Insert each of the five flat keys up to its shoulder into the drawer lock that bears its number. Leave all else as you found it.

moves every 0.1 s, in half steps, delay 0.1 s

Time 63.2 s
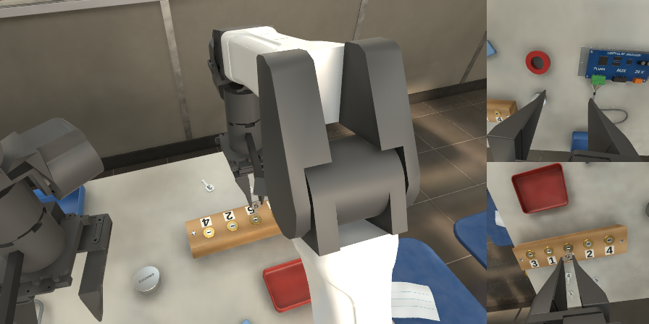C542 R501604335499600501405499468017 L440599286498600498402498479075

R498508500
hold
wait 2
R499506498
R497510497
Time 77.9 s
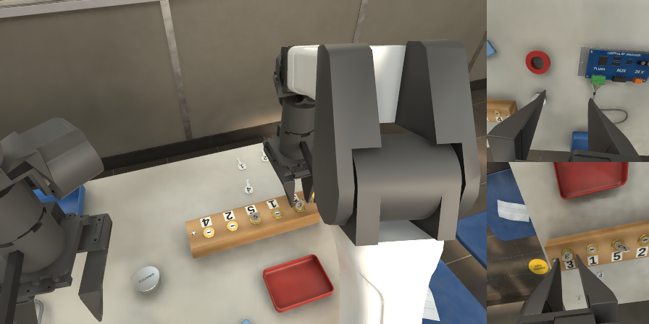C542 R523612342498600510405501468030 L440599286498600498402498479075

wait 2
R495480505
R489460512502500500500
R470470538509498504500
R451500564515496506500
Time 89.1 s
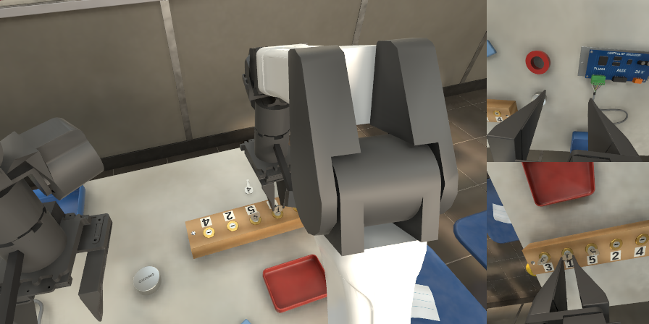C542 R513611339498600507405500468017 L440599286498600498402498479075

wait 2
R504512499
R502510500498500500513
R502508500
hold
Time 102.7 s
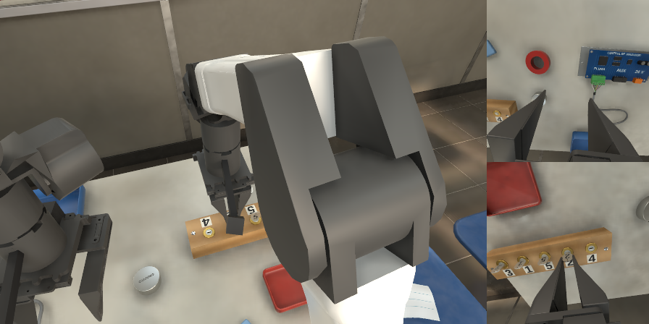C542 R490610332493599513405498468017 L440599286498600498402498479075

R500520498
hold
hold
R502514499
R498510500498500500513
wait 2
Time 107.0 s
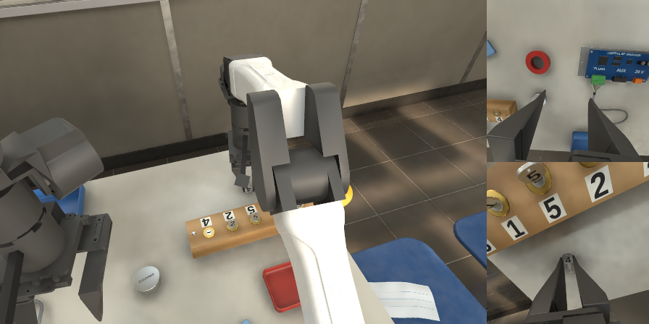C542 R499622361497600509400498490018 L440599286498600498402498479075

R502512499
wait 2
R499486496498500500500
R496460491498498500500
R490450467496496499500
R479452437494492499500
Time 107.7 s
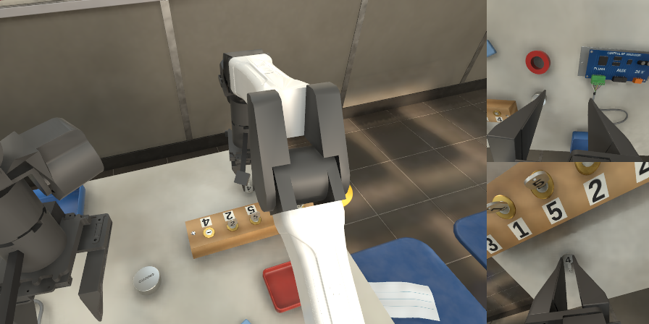C542 R499619360498600508401498490017 L440599286498600498402498479075

R470452412494488499500
R470450404494486499500
R470460400494486500500
R469474395492486500500
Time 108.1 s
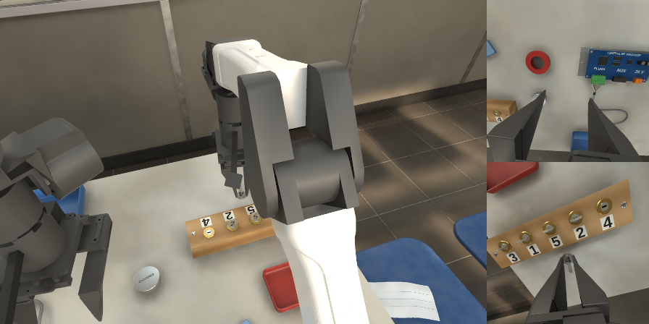C542 R494611344498600502401499483017 L440599286498600498402498479075

R470488389490484498500
R471496396492484498500
R470500406494486500500
R473504419496488501500
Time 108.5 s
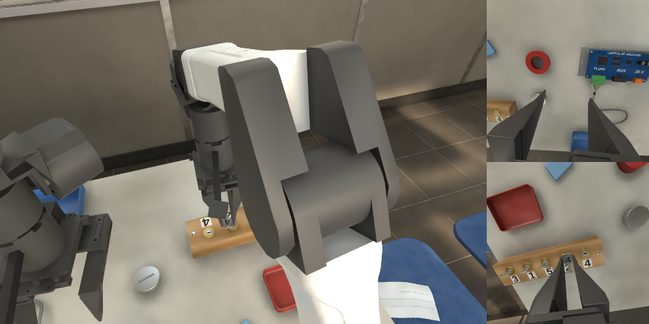C542 R488607323499600495404498473017 L440599286498600498402498479075

R483520444486494497500
R495540470477498494500
R496554493475498494500
R494556507477498494500
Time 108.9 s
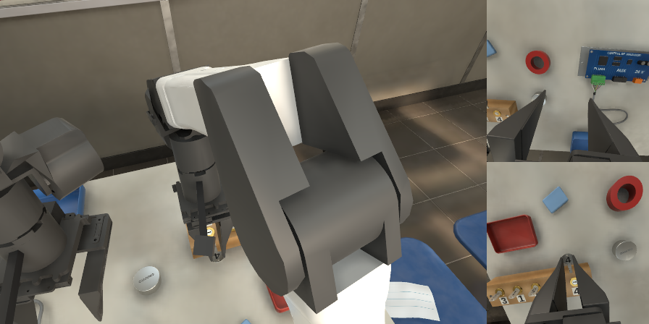C542 R484611312501599486405497468017 L440599286498600498402498479075

R494538517
R495514521496500499500
R493490521512500503500
R491476520525500508500
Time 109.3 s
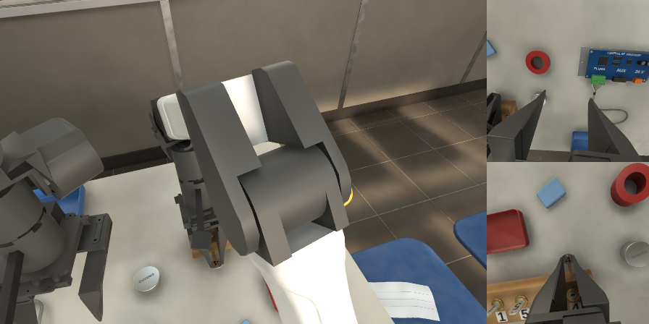C542 R483619314504597477405496468017 L440599286498600498402498479075

R490468532538502514500
R485466544546502516500
R480470555549502517500
R479478561549502517500
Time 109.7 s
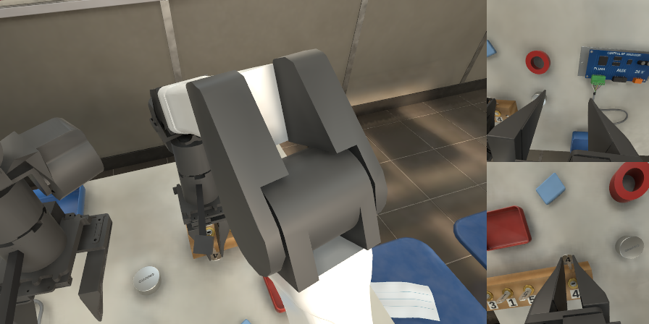C542 R483613316500600492405497468018 L440599286498600498402498479075

R480488557538500514500
R484494539523500508500
R490498522
hold
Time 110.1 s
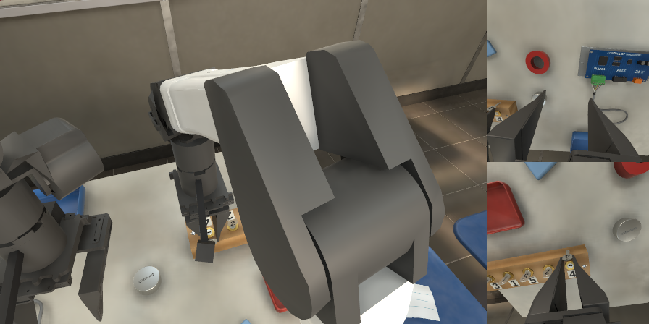C542 R480611322493599511406497467017 L440599286498600498402498479075

R495496511506500501490
R497484503500500500500
R500470498492500498500
R500462498488500497500
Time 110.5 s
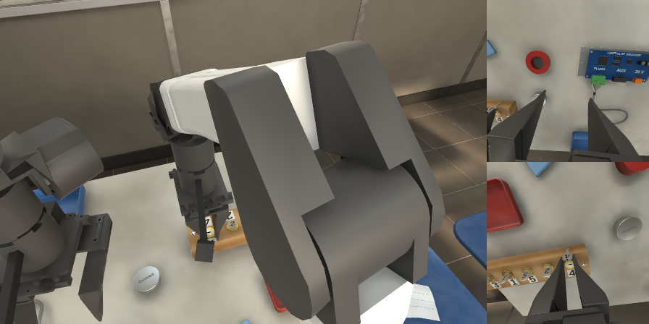C542 R481610322493599511405497468017 L440599286498600498402498479075

R499464504489500495500
R497476522
R493490537
R492502533
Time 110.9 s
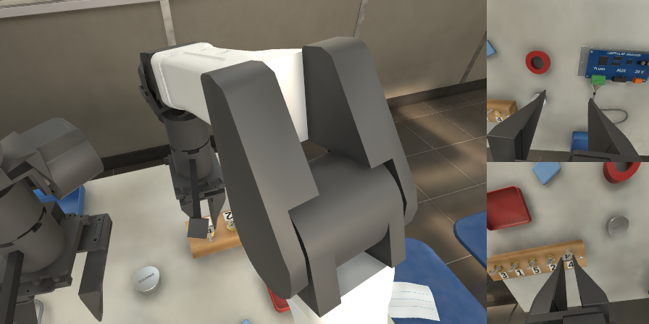C542 R480603324496600505405498468017 L440599286498600498402498479075

R495508519
R499510506
R500510502
hold
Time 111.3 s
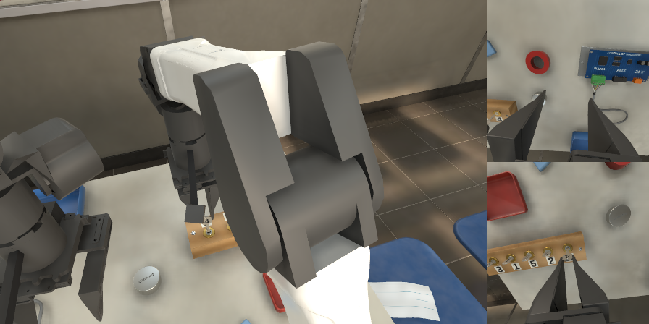C542 R479604328496600505405498468017 L440599286498600498402498479075

hold
hold
R502506500
R504508501
R502510500
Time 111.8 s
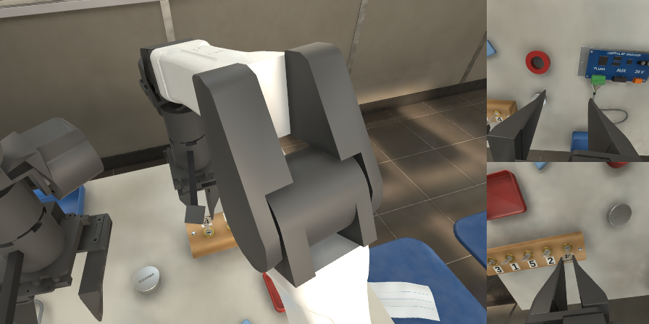C542 R479605328496600505405497468017 L440599286498600498402498479075

R502510500
R502514500
R500516498
hold
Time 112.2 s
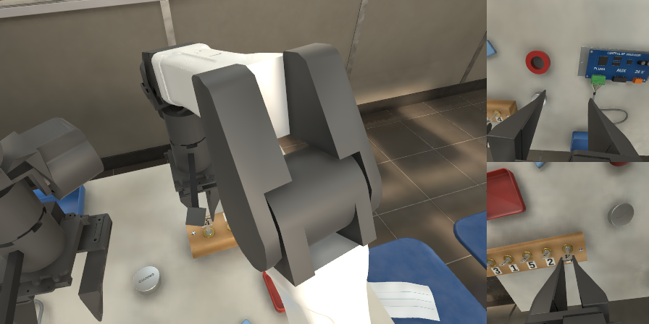C542 R479606328496600505405498468017 L440599286498600498402498479075

hold
hold
R502512499
R502522499
R502526499
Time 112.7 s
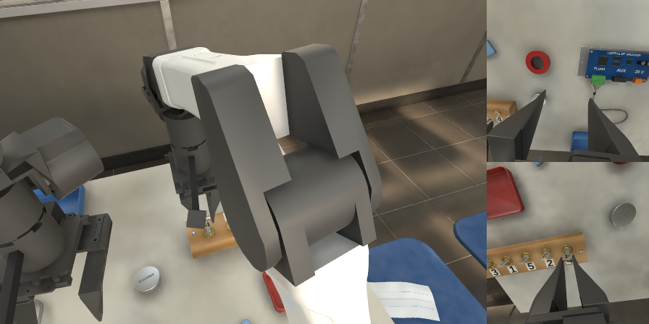C542 R479607329496600505405498468017 L440599286498600498402498479075

R502528499
R500524498
R503524497
R504518499
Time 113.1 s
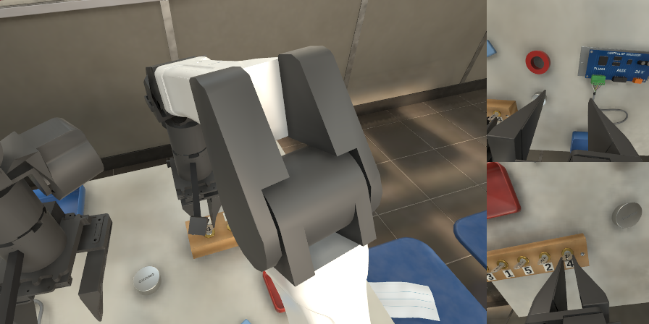C542 R479611328495600505405497467017 L440599286498600498402498479075

hold
hold
R502512499
R500510500496500499513
R500508502
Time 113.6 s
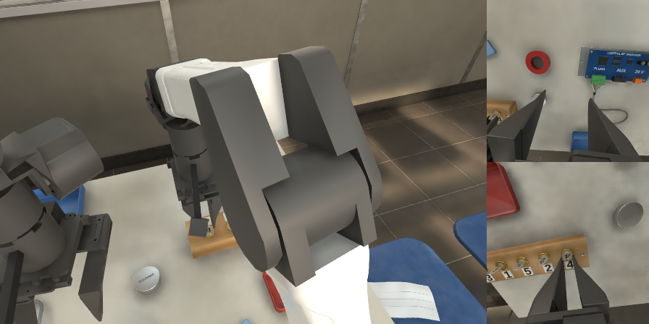C542 R479611328495600506405497468022 L440599286498600498402498479075

hold
hold
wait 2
R502484500
R502466499500500500504
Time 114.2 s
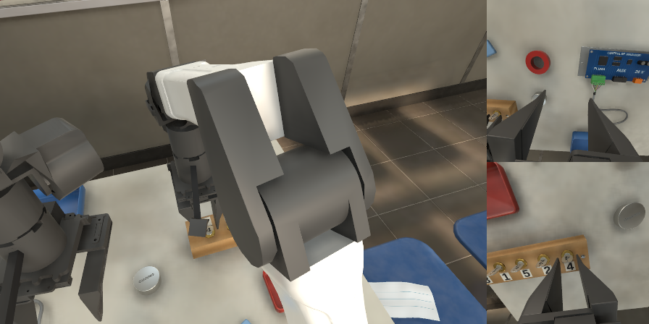C542 R479612328496600504405497468030 L440599286498600498402498479075

R501444494
R501432488500500500518
R507430473
R508440459501500502510
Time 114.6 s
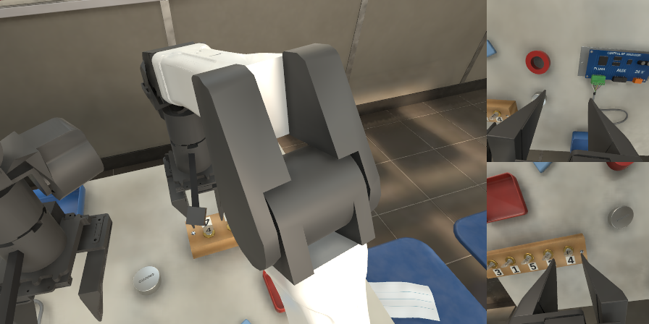C542 R479604327497600503405498468050 L440599286498600498402498479075

R509454455
R508470461
R506486475
hold
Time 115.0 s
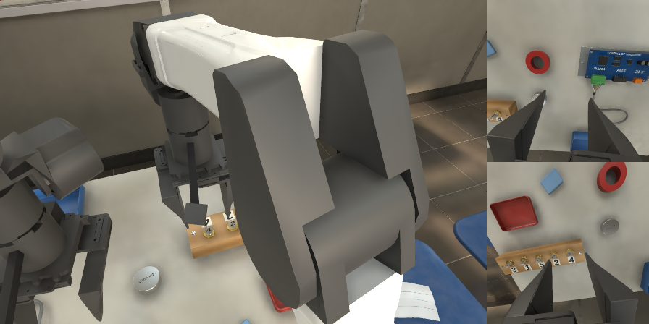C542 R481594319496600504405497468060 L440599286498600498402498479075

hold
hold
R515506514504500501475
R533516531508500502460
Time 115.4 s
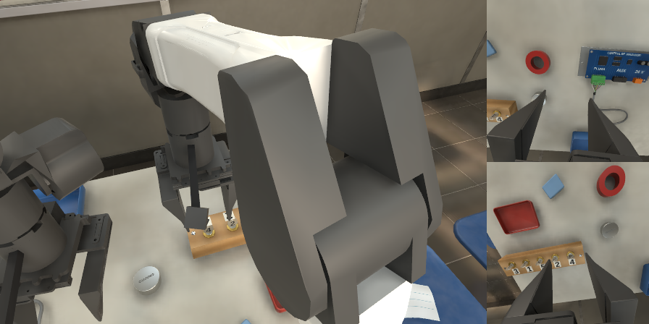C542 R482594318496600504405497468060 L440599286498600498402498479075

R551528544508500502460
R563534553510502500472
R567536554
R562540551504500499500
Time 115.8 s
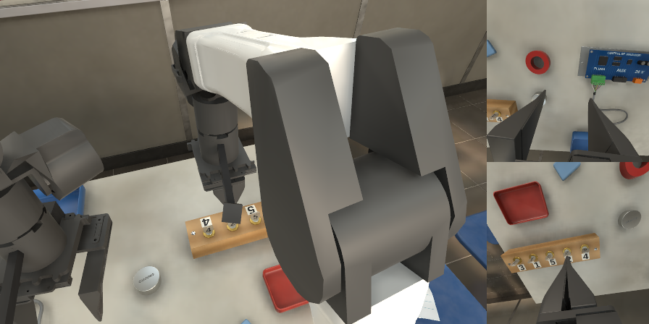C542 R492600328495599510405498468000 L440599286498600498402498479075

R550540539
R536536528
R521524514
hold
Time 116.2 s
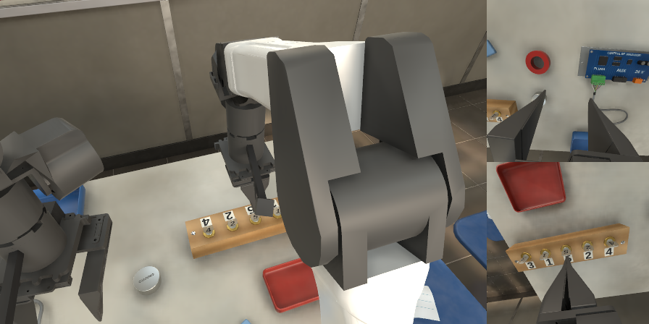C542 R501606335495599511405499468000 L440599286498600498402498479075

hold
hold
R501510496
R501516494
R501518494
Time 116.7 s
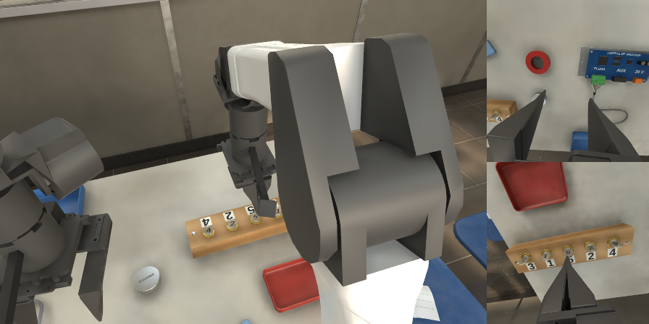C542 R502608335496599511405499468000 L440599286498600498402498479075

R500516498500500500500
R499520496
R501524496
hold
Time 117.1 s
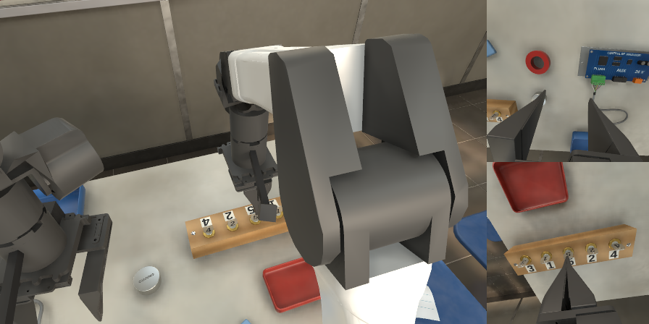C542 R501608335495599512405500468000 L440599286498600498402498479075

R503524497
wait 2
R500492498498500500500
R503460497500500500528
R505438487
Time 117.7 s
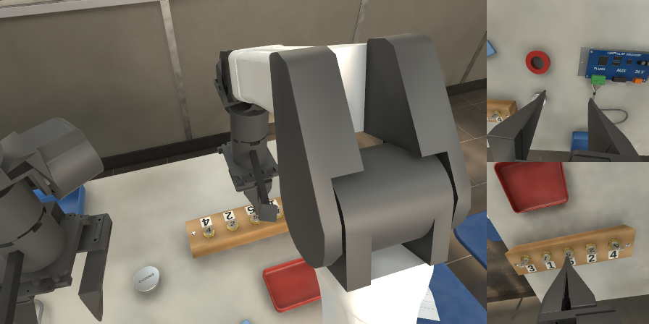C542 R502606334496599511405500468003 L440599286498600498402498479075

R508430475504500501540
R513438466504500501536
R513452464
R511474474
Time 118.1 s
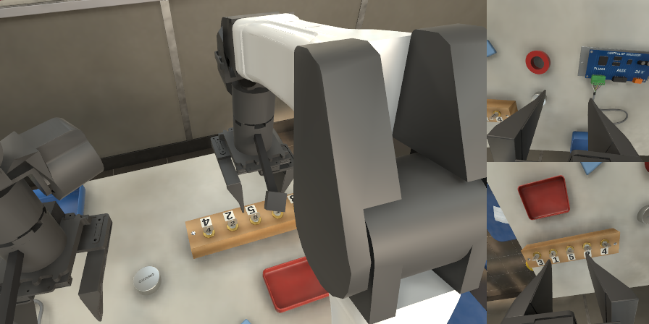C542 R504595329496599512405500468061 L440599286498600498402498479075

hold
hold
hold
hold
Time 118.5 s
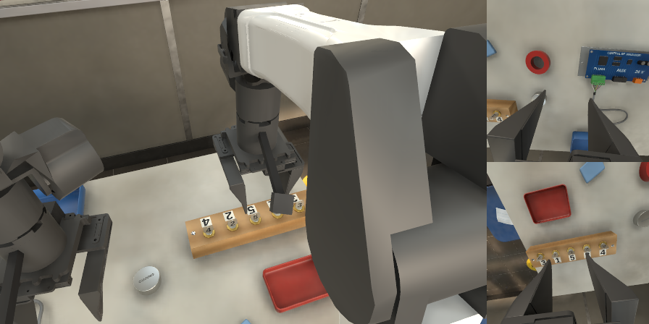C542 R504593327495599512405500468061 L440599286498600498402498479075

hold
hold
hold
hold
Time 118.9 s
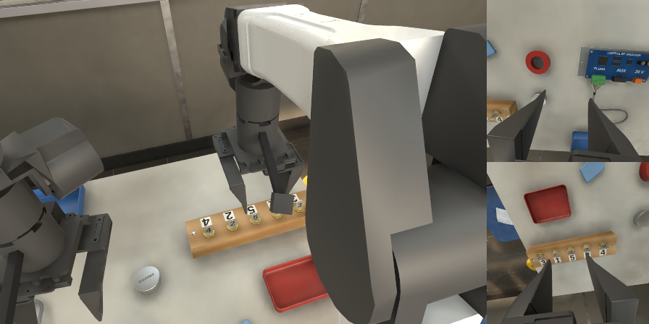C542 R504593327495599512405500468061 L440599286498600498402498479075

hold
hold
hold
hold
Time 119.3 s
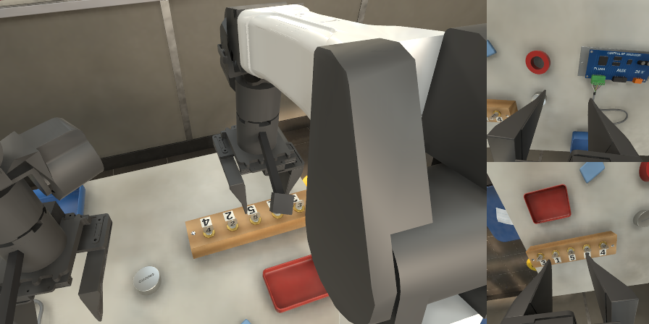C542 R504593327495599512405500468061 L440599286498600498402498479075

done
